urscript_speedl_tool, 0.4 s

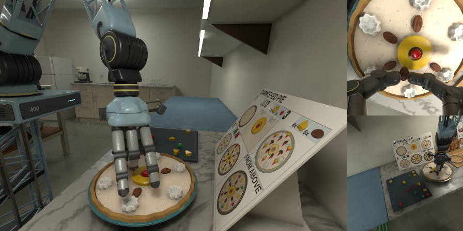R -106 229 367, 4 99 -10, 39 -11 -91, 10, tips 0 -20 158, 30 116 164, 0 14 160, -30 114 166. Camera 305, 1 25 97, 100 -3 0

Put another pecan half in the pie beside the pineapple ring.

speedl(in_tool([-0.056, 0.037, 0.027, 0.00, 0.00, 0.01]), a=5)
rq_move(242)
set_thumb([0.000, 0.000, 0.000])
set_index([0.000, 0.000, 0.000])
set_middle([0.000, 0.000, 0.000])
set_ring([0.000, 0.000, 0.000])
